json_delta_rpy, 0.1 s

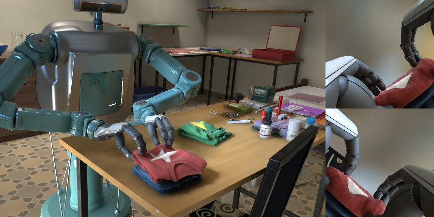R 611 -150 62, 72 24 -65, 65 11 75, 31, tips 15 25 124, 21 70 125, 4 71 125. L 615 -52 63, 72 -24 -65, -65 10 -76, 30, tips 15 -25 124, 21 -70 125, 4 -71 125. Base. Camera 1267 -648 440, -71 64 -28, 66 75 4

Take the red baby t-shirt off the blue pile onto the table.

{"right": {"position": {"x": 1.2, "y": -0.4, "z": 0.8}, "grip": 0.26, "thumb": {"thumb_x": 0.0, "thumb_y": 2.0, "thumb_z": -0.8}, "index": {"index_x": 0.0, "index_y": -1.0, "index_z": -0.4}, "middle": {"middle_x": 0.0, "middle_y": -2.6, "middle_z": -0.5}}, "left": {"position": {"x": 0.8, "y": -0.1, "z": -0.1}, "grip": 0.29, "thumb": {"thumb_x": 0.0, "thumb_y": -3.9, "thumb_z": 0.2}, "index": {"index_x": 0.0, "index_y": 4.1, "index_z": 0.3}, "middle": {"middle_x": 0.0, "middle_y": 4.5, "middle_z": 1.0}}}
